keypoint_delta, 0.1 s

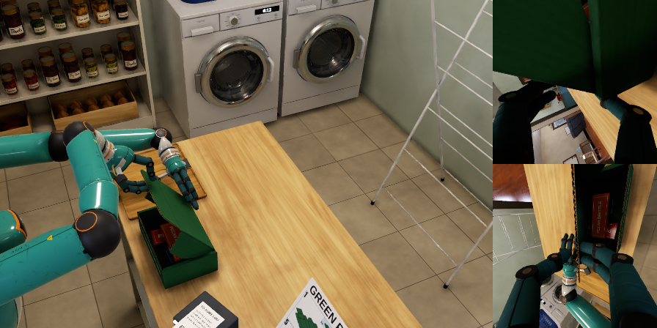R -258 934 1015, 54 81 24, -74 59 -33, 14, tips 0 -16 145, 12 15 147, -12 17 146. L -155 1098 1108, 47 36 -81, 7 90 44, 58, tips 0 38 145, 12 -37 147, -12 -37 147. Base. Camera 2044, 0 65 76, 100 0 0

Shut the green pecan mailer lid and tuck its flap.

R501501500494505497506496503t500505500i500495500m500495500 L494499498499505502500496499t500500500i500501500m500501500 B500500500
